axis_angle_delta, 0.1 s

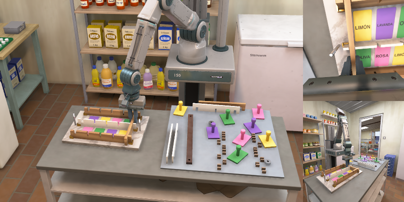R 508 -236 47, 0 0 -100, -4 -100 0, 10. Base. Camera 1835 69 1009, -83 -14 -54, -14 99 -3

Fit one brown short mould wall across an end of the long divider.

position: 0.0 0.0 0.0; gripper: 0.0
base: 0.0 0.0 0.0
